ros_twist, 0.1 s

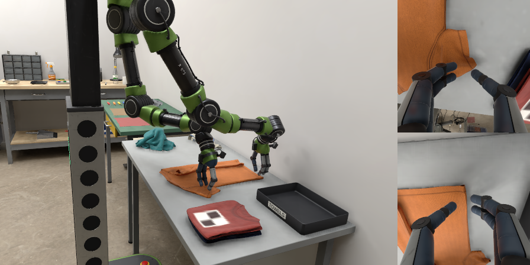R 613 -145 850, 0 0 -100, 3 -100 0, 26, tips 0 -22 146, 12 21 147, -12 21 147. L 317 -209 850, 0 1 -100, 10 -99 -1, 26, tips 0 22 145, 12 -21 147, -12 -21 147. Base. Camera -185 -1202 1372, 40 88 -27, 91 -40 5

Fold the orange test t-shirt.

right_twist: {linear: {x: 0.000, y: 0.000, z: 0.000}, angular: {x: 0.00, y: 0.00, z: 0.00}}
right_gripper: {position: 0.026}
right_thumb: {thumb_x: 0.000, thumb_y: 0.000, thumb_z: 0.000}
right_index: {index_x: 0.000, index_y: 0.000, index_z: 0.000}
right_middle: {middle_x: 0.000, middle_y: 0.000, middle_z: 0.000}
left_twist: {linear: {x: 0.000, y: 0.000, z: 0.000}, angular: {x: 0.00, y: 0.00, z: 0.00}}
left_gripper: {position: 0.026}
left_thumb: {thumb_x: 0.000, thumb_y: 0.000, thumb_z: 0.000}
left_index: {index_x: 0.000, index_y: 0.000, index_z: 0.000}
left_middle: {middle_x: 0.000, middle_y: 0.000, middle_z: 0.000}
cmd_vel: {linear: {x: 0.000, y: 0.000}, angular: {z: 0.00}}
